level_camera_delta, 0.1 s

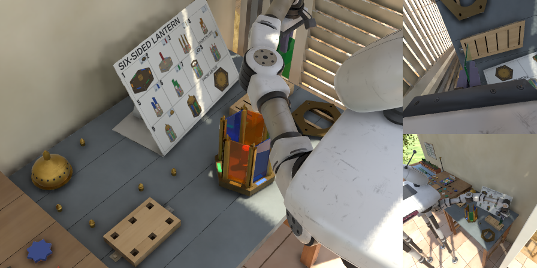R 257 945 1268, 0 100 1, -70 1 -71, 2. Base. Camera 1123, 1 72 69, 100 -1 0

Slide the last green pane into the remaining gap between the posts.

R480463464501509500498 B500500500
